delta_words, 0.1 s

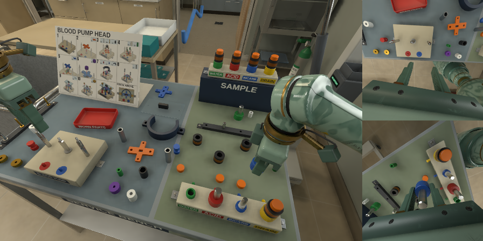R 197 388 235, 0 100 2, -50 2 -87, 35. L -336 283 277, 0 100 0, 91 0 -43, 47. Base. Head 5 45. Camera 1365, 0 71 71, 100 0 0

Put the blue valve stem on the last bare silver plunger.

R left 27 up 1 near 45 tipnear 1 ccw 25 tipright 1 close 11 L right 0 B500500500
